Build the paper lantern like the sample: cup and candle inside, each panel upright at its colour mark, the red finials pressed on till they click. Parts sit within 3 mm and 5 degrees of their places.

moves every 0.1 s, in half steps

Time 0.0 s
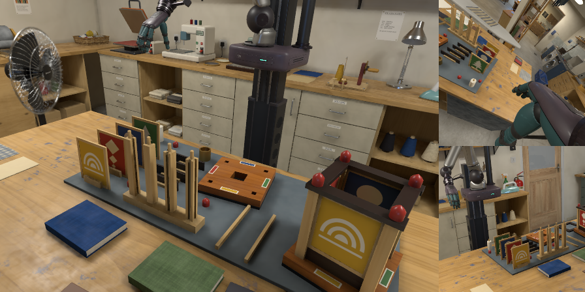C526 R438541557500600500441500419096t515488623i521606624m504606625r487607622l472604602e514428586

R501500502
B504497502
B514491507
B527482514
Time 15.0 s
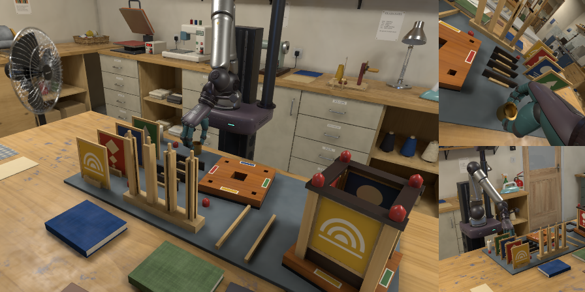C526 R483610483500600501429501430034t515522624i524571625m506570625r490541557l478541552e501490561

R502478499500498500500r499501499
R509460490499496503500l500501499
R519448477500494504500r500501499
R539448452499488507500
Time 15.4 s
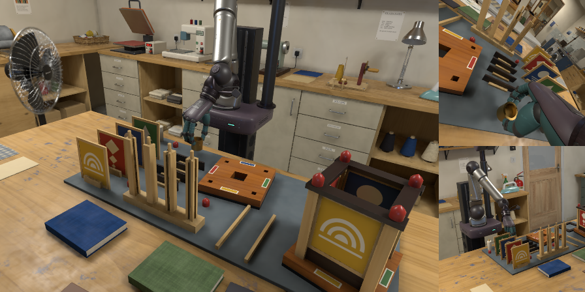C526 R484605482499600500430500429033t515522624i523571625m506570625r490542556l478542551e504490565

R557456429498482512500t501513497i499493499m500494498r500502499
R574466407497476514500
R584474394498474516500
R590484387496472517500
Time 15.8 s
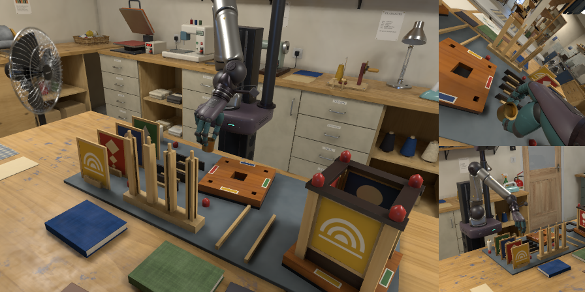C526 R496598466491600499441494420033t515523624i523571625m506570625r490543556l478542551e501491558

R594492386496472517500
R592498387494472518500
R588504393494474518500e490542385
R578508405493476516500
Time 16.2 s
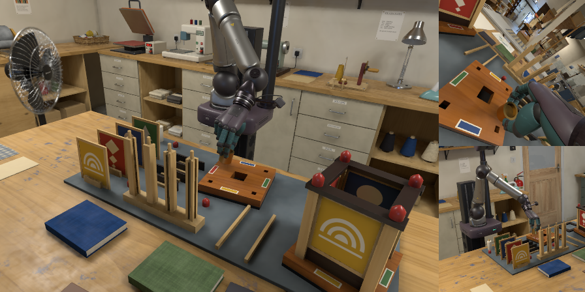C526 R509598449482598495453487413033t515523624i523571625m506570625r490543556l478542551e498496540

R565510421494480511500
R548508444495484509500
R532504463496490506500
R516502481
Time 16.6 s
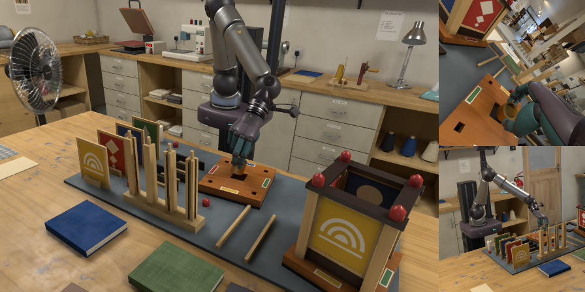C526 R519600437477597491463483409033t515523624i523571625m506570625r490543556l478542551e498501528

hold
hold
hold
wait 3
R499504503498500496500
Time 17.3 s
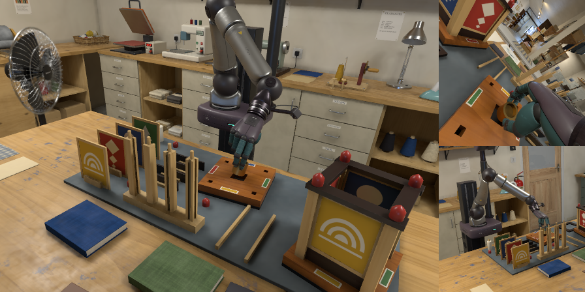C526 R519600436476597490464482409033t515523624i523571625m506570625r490543556l478542551e499502527

R499510503498498494500
R499512503
R500510504
R504504505
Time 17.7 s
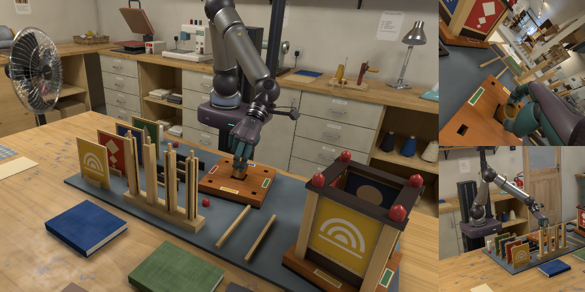C526 R519602436479597489464482408033t515523624i523571625m506570625r490543556l478542551e498502526

R507502506
R509500505499500498500
R506500504502500495500
R499500503505500487500
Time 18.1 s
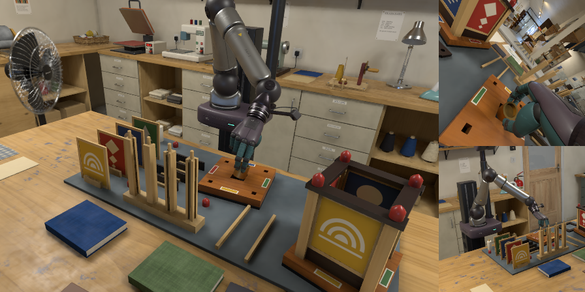C526 R520602436480597490464483408033t515523624i523571625m506570625r490543556l478542551e498502526

R491502499510500477500
R486504497511502469500
R484506498513500469500
R486508497511500474500
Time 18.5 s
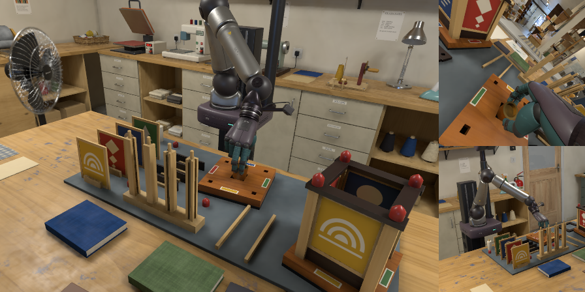C526 R519603436494600495462493408033t515523624i523571626m506571625r490543556l478542551e494502527

R488510498507500480500
R493512499504500488500
R496514502
R496514502
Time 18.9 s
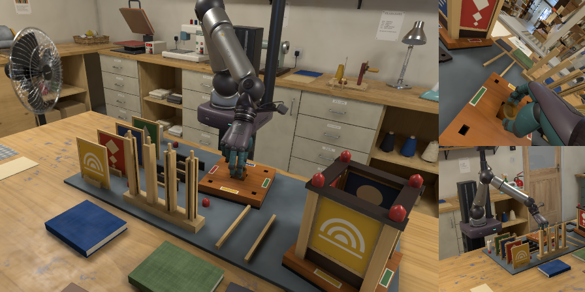C526 R518606435503600499462500408033t515523624i523571626m506571625r490543556l478542551e490504527

R499512503
R499508503
hold
hold
